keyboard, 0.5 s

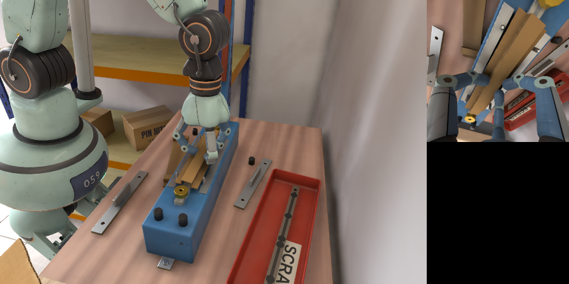R -15 362 505, -1 100 -2, 96 0 -28, 22, tips 0 -24 132, 13 10 130, -13 10 130. Base. Camera 453, 0 54 84, 100 -1 0

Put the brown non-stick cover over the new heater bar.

> d1 f8 x15 index 1 -1 0 middle 0 -1 0
